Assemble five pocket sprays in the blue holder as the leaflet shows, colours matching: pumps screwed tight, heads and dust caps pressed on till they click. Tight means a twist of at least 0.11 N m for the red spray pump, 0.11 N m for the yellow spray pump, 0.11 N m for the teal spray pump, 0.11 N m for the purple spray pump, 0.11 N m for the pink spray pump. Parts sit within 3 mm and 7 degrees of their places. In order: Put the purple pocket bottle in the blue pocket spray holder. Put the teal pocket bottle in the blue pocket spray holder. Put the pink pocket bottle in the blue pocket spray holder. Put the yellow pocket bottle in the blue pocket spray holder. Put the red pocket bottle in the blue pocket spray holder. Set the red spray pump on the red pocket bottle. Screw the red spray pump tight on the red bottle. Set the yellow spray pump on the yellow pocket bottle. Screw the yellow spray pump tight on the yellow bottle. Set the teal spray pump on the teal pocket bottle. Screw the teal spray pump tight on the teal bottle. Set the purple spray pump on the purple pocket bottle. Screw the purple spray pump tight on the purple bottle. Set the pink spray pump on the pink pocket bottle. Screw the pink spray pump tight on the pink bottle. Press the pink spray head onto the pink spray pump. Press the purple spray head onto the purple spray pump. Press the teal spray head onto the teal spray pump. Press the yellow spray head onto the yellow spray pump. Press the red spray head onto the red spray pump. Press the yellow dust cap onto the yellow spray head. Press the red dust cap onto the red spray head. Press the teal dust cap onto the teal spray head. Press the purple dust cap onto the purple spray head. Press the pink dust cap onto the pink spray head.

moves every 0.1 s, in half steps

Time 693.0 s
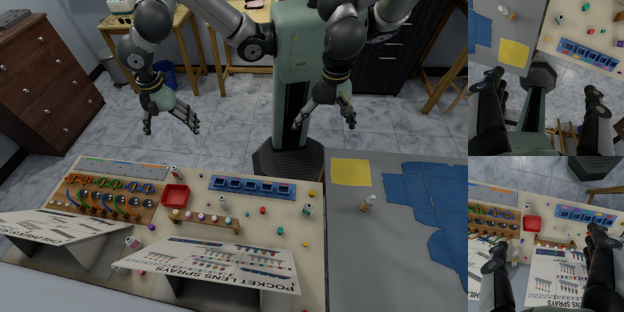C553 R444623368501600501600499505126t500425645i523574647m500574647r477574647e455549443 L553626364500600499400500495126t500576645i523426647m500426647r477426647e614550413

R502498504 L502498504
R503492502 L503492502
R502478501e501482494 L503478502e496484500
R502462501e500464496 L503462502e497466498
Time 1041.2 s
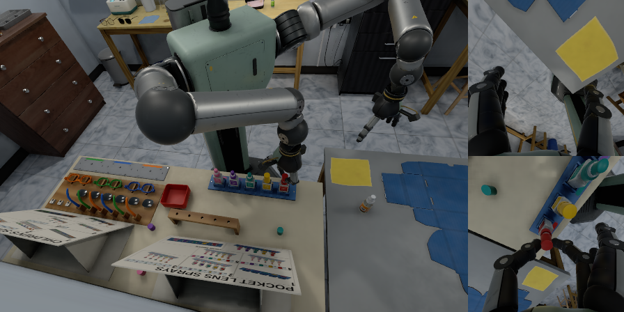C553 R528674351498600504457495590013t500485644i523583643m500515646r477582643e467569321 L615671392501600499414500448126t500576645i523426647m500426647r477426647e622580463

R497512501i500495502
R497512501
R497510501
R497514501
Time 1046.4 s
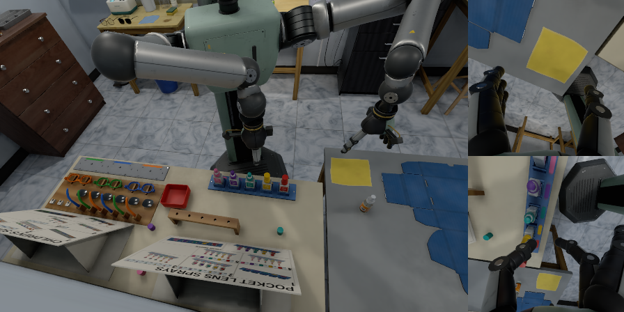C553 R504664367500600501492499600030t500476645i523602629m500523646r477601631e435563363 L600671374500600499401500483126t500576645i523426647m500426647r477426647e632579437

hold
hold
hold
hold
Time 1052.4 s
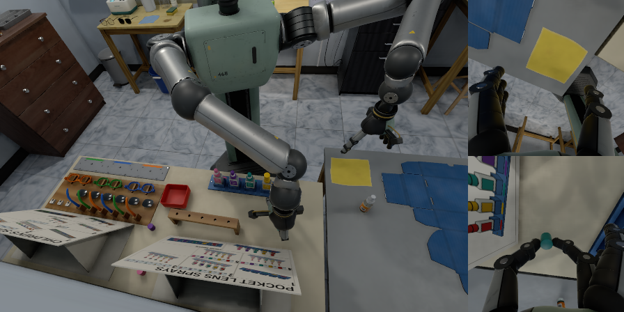C553 R521690314500600503490497599017t500483645i523593636m500517647r477593637e467592361 L600671374500600499402500483126t500576645i523426647m500426647r477426647e632580438

R488446519500496500500
R482430533500494500500
R474426550501492498500
R465434563503492499500
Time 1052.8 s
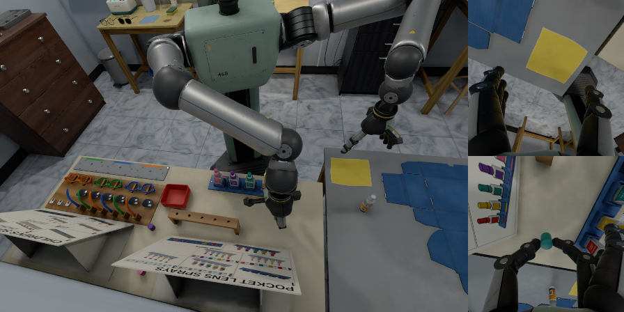C553 R517677321500600503486497599017t500483645i523593636m500517647r477593637e458581360 L601671374500600499402500483126t500576645i523426647m500426647r477426647e632580438

R462444573502490501500
R460454576502490501500
R459462581500490500500
R457470584502490501500e443454512
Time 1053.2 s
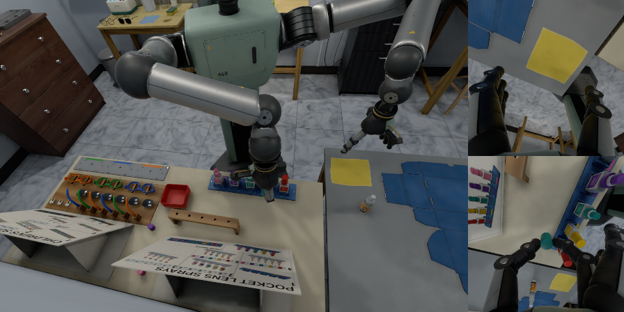C553 R509666337500600503479497598017t500483645i523593636m500517647r477593637e442572360 L601671374500600499402500483126t500576645i523426647m500426647r477426647e632580438

R457482584503492499500e451458514
R457494584503492499500
R464510569
R471518550502498501500
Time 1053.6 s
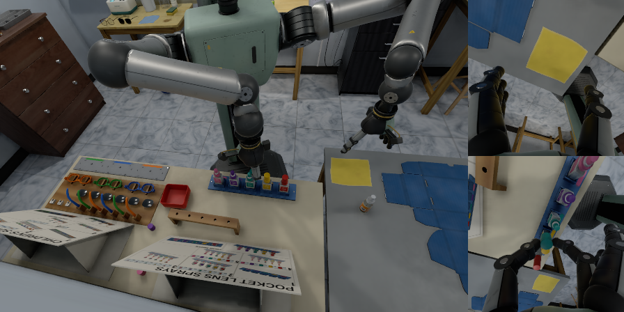C553 R500665353500600503474497596017t500483645i523593636m500517647r477593637e431566362 L600671374500600499402500483126t500576645i523426647m500426647r477426647e632580438

R483520532
R492516516
R496510507
hold
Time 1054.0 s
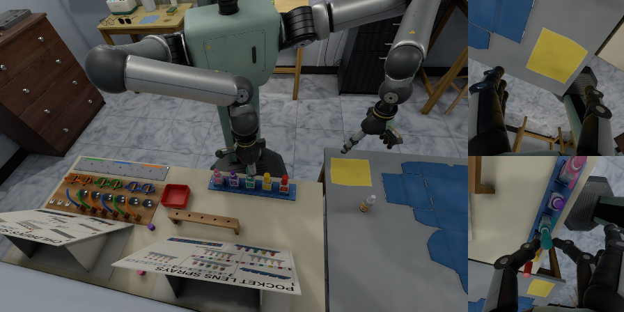C553 R498669358499600504473496596017t500483645i523593636m500517647r477593637e430568361 L601671374500600499402500483126t500576645i523426647m500426647r477426647e632580438

hold
hold
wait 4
R497502501t500511496m500484494r500504497
R497506501t500521490i500498502m500469484r500503498
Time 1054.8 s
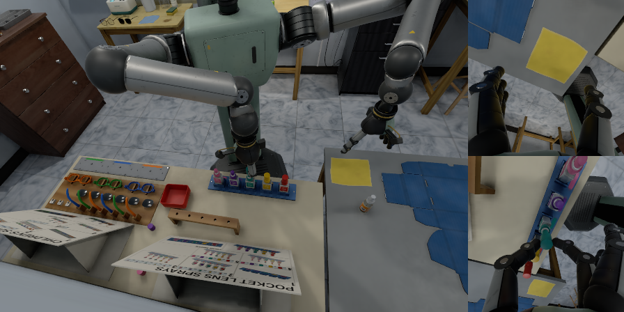C553 R498669357499600504473496596016t500483645i523593636m500517646r477594637e430568361 L600671374500600499402500483126t500576645i523426647m500426647r477426647e632580438

R498512499t500531482i500496503m500456471r500500499
R498514499t500531482i500493504m500456470r500497502
R497516501i500493504r500494504
R496516502501500498500i500493504r500493504
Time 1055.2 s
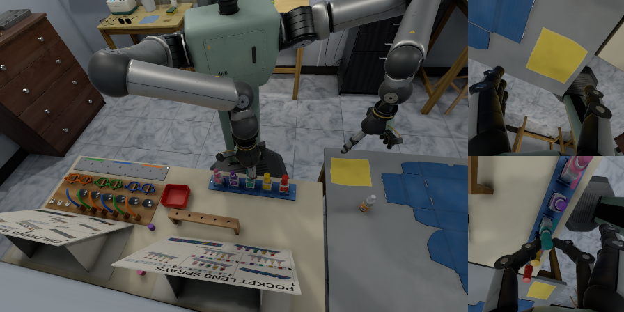C553 R498672357499600504473496596013t500485644i523587640m500516646r477592637e430570360 L600671374500600499402500483126t500576645i523426647m500426647r477426647e632580438

R498514503i500494503m500455469r500493504
R497512501i500493503r500493504
R499512502r500493504
R499512502
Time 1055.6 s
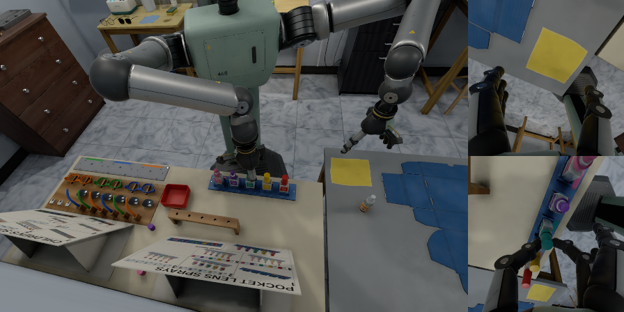C553 R498675357500600505473495596013t500485644i523579644m500516646r477584642e430572359 L600671374500600499402500483126t500576645i523426647m500426647r477426647e632580438

R499510502i500498501r500495502
R497512501
hold
hold
R497502501
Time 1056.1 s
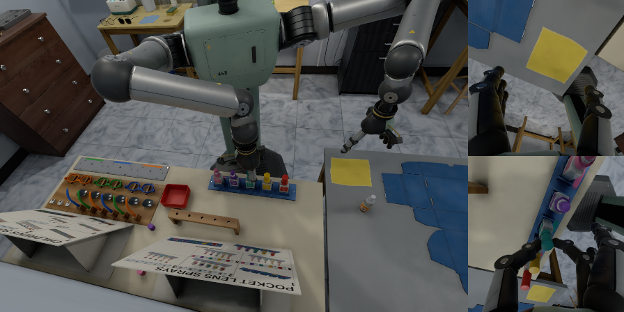C553 R498676357500600505473495596013t500486644i523577645m500516646r477578645e431573359 L600671374500600499402500483126t500576645i523426647m500426647r477426647e632580437

R496496502
R496492502
R497488501
hold
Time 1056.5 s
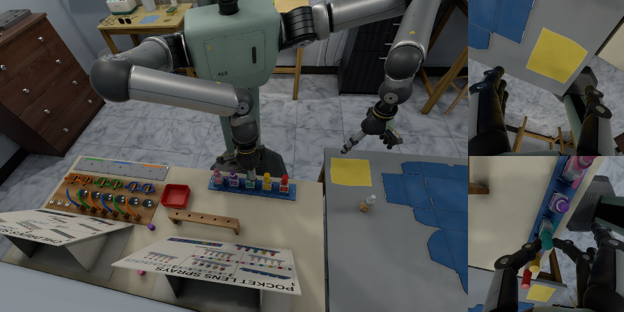C553 R498675357500600505473495596013t500486644i523577645m500516646r477578645e430572359 L600671374500600499402500483126t500576645i523426647m500426647r477426647e632580438

hold
hold
hold
R499502502
R499506502t500522489m500464479r500499500
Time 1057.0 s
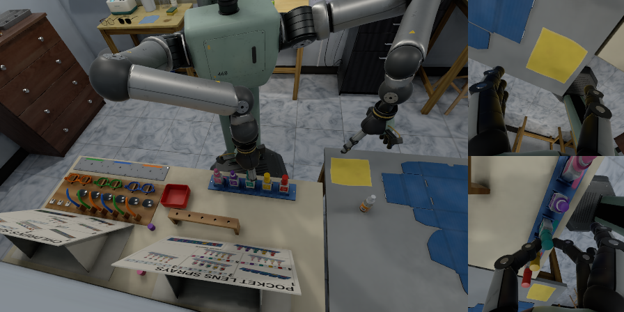C553 R498675357500600505473495596013t500486644i523577645m500516646r477578645e430572359 L600671374500600499402500483126t500576645i523426647m500426647r477426647e632580438

Rt500508497m500486495r500499500
R497502501t500499500m500500501r500501500
Rm500501500r500501500
hold
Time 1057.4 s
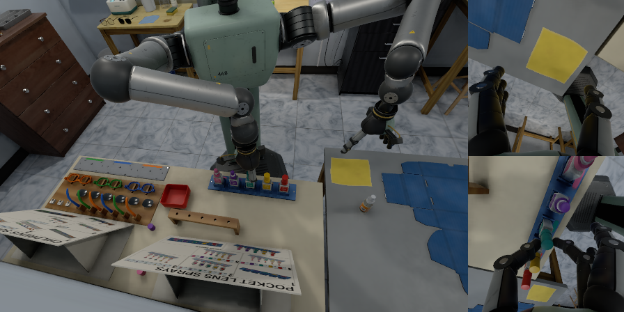C553 R498676357500600505473495596018t500483644i523577645m500519647r477579645e430573359 L600671374500600499402500483126t500576645i523426647m500426647r477426647e632580438

Rt500500499m500500499
Rt500497500i500503499m500502500r500503499
Rt500493500i500510495m500505500r500510495
Rt500492501i500514492m500505500r500515491
Rt500495501i500514492m500503500r500513492
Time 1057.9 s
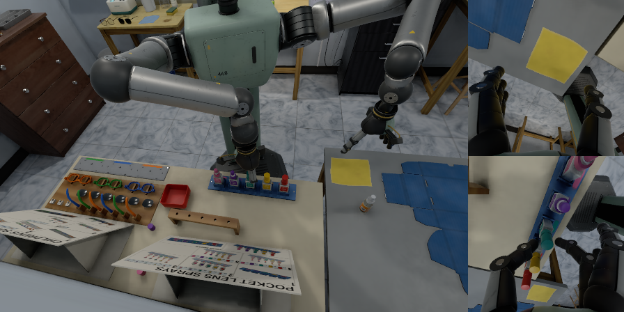C553 R498676357500600505473495596028t500477644i523588639m500523647r477590639e430573359 L600671374500600499402500483126t500576645i523426647m500426647r477426647e632580438

Ri500512492r500513491
Rt500499500i500509494m500499500r500510493
Ri500508494
Ri500506495r500503497
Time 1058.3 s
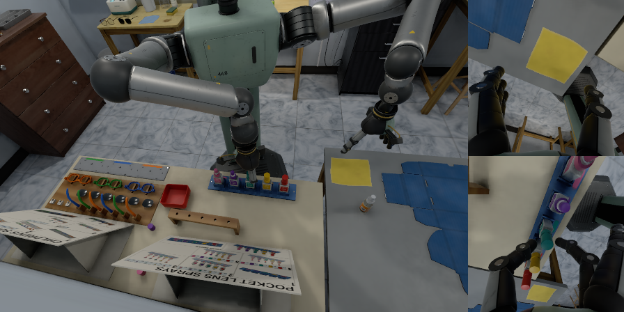C553 R498676357500600505473495596029t500476645i523600631m500523647r477600631e430573359 L600671374500600499402500483126t500576645i523426647m500426647r477426647e632580438

hold
R496496502t500499500m500501500r500503497
R488488500500508500500r500504496
R476478497500520500500t500499500r500504496e480486506
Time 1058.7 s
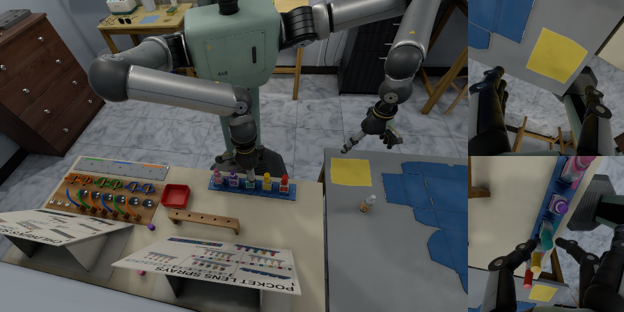C553 R497674356500600505478495597031t500475645i523602629m500523647r477600632e429572359 L601671374500600499402500483126t500576645i523426647m500426647r477426647e632580438

R451472491500538500500
R430472484500556500500
R418476480500568500500
R417482481500576500500
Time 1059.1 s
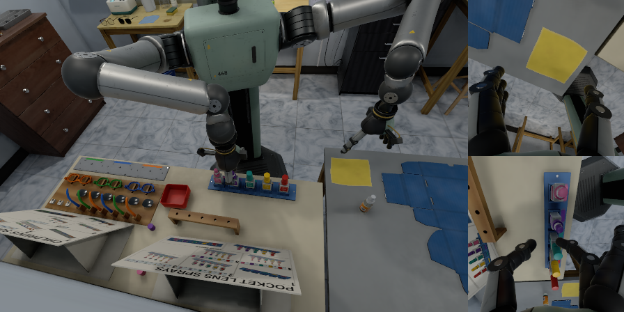C553 R482669353502600504521496598031t500475645i523602629m500524647r477600632e415571362 L600671374500600499402500483126t500576645i523426647m500426647r477426647e632580438

R421488484500580500500e423508521
R423490483500582500500e431508523
R428494483502580501500e443494528
R428496483502584501500e446492530
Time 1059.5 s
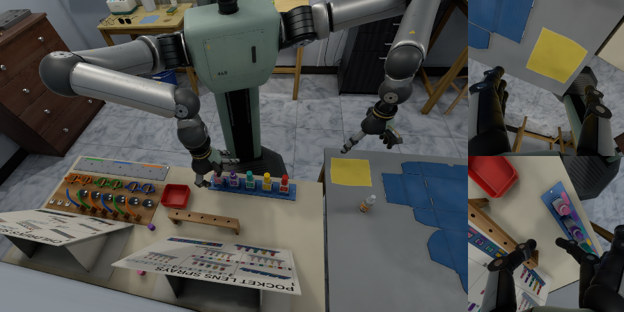C553 R466667348503600503573495568031t500475645i523602629m500524647r477600632e398571367 L600671374500600499402500483126t500576645i523426647m500426647r477426647e632580438

R432496484499584502500e447502528
R432498484499586502500e446514525
R433500482500584500500e452518524
R435500483500582500500e455518524
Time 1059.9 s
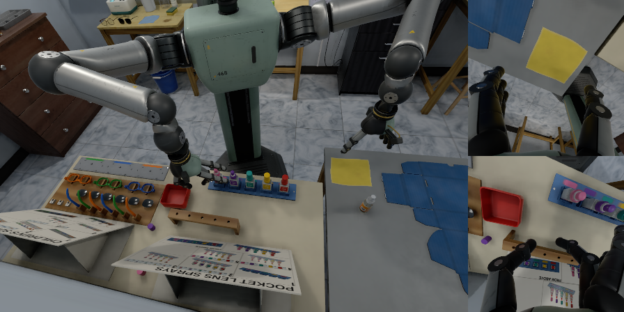C553 R452667344504600501599496511031t500475645i523602629m500524647r477600632e386573373 L600670374500600499402500483126t500576645i523426647m500426647r477426647e632580438

R435502483500584500500e459518524
R433504482500586500500e465508525
R435506483500582500500e472500525
R433508482500584500500e474506524
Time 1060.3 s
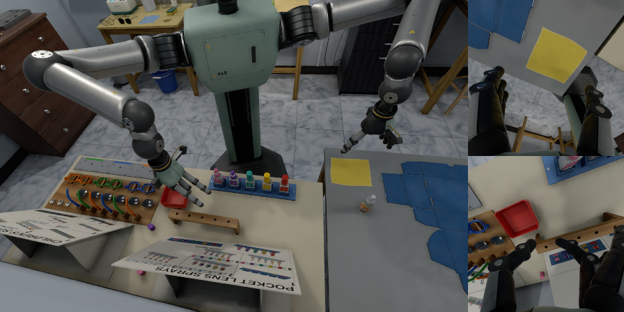C553 R438668340503600499587496450031t500475645i523602629m500524647r477600632e378575380 L600671374500600499402500483126t500576645i523426647m500426647r477426647e632580438

R433510482502584501500
R433512479500584500500
R432516477500584500500
R430520475500582500500e479522515
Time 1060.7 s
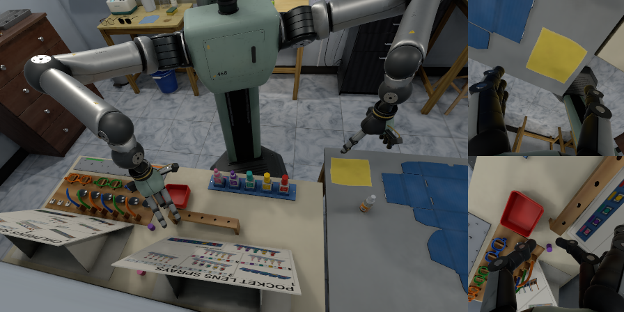C553 R424672335502600498540497409031t500475645i523602629m500524647r477600632e371580384 L600670374500600499402500483126t500576645i523426647m500426647r477426647e632580438

R429526474499580502500e487518509
R428532472499576502500e490520505
R433546468500570500500
R442556464500562500500
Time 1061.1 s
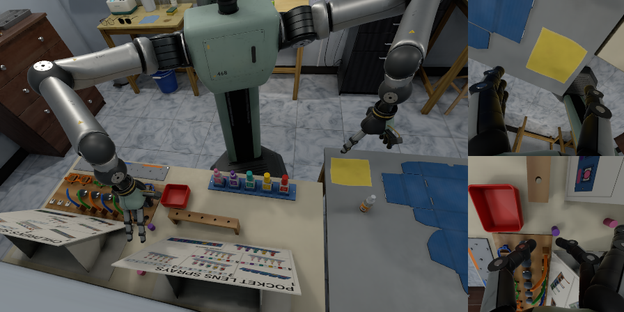C553 R411679329500600497492498400031t500475645i523602629m500524647r477600632e368585386 L600670374500600499402500483126t500576645i523426647m500426647r477426647e632580438

R461558468500538500500
R483554475
R496540483499502502500
R503524492
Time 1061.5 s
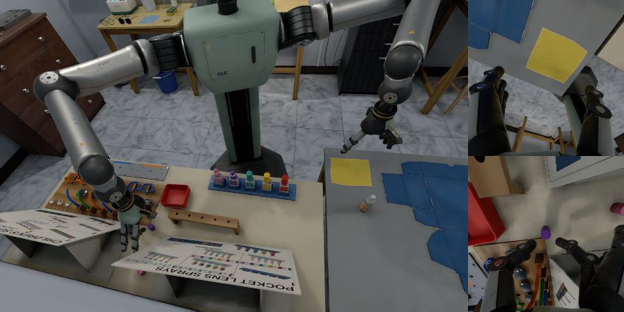C553 R405691322499600498475498403031t500475645i523602629m500524647r477600632e370590382 L600670374501600499402500483126t500576645i523426647m500426647r477426647e632580438

R502510497
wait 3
R501498503
R501500503
R501510503
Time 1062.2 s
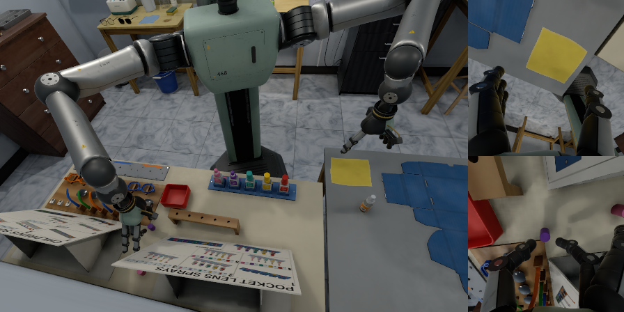C553 R406692322499600498475498403031t500475645i523602629m500524647r477600632e370591382 L600670374500600499402500483126t500576645i523426647m500426647r477426647e632580438

R501520503
R501524503
R501520503
R502512501
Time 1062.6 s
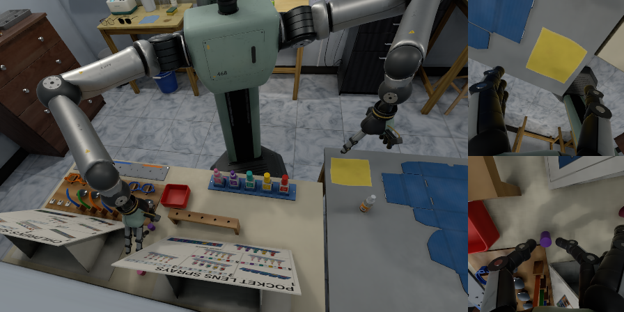C553 R406697322499600498475498403031t500475645i523602629m500524647r477600632e371593381 L600670374501600499402500483126t500576645i523426647m500426647r477426647e632580438

R502508501
hold
R499500502
Rt500501500m500498500r500503497
Rt500505500m500495500
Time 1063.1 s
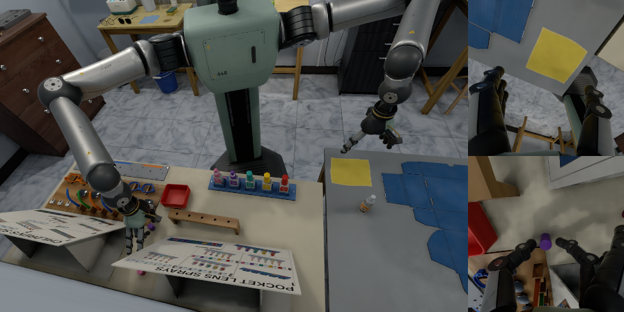C553 R406698322499600498475498403031t500475645i523602629m500523647r477600632e371593380 L600670374501600499402500483126t500576645i523426647m500426647r477426647e632580438

hold
Rt500505500m500495500
Rt500505500m500495500
Rt500505500m500495500
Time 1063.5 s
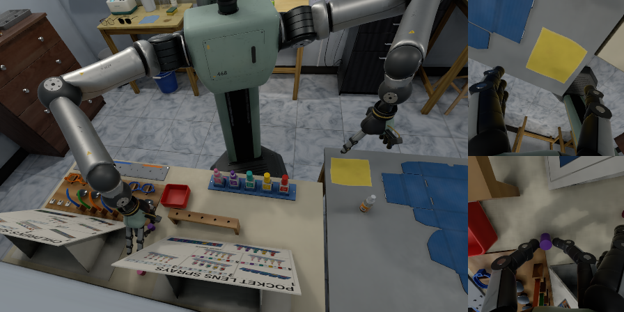C553 R406698322499600498475498403020t500480645i523602629m500518647r477599632e371593380 L600670374500600499402500483126t500576645i523426647m500426647r477426647e632580438

Rt500505500m500495500
Rt500502499i500499501m500496498r500503498
R499496502i500496503m500495498r500501499
R499490502i500495504r500499500
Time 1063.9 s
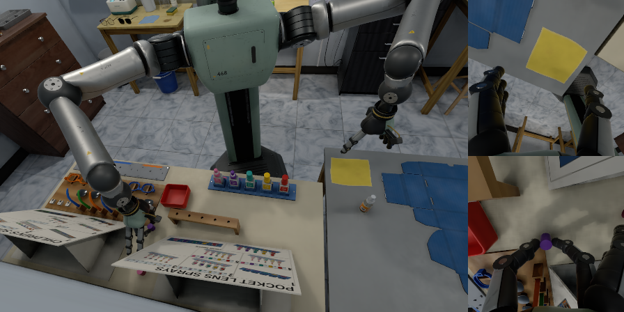C553 R406698322499600498475498403018t500481645i523601630m500517647r477600631e371593381 L600670374500600499402500483126t500576645i523426647m500426647r477426647e632580438

R501480503i500495504m500496499r500497502
R501472503r500495504
R499468502i500497503
R499476502i500497503r500496503
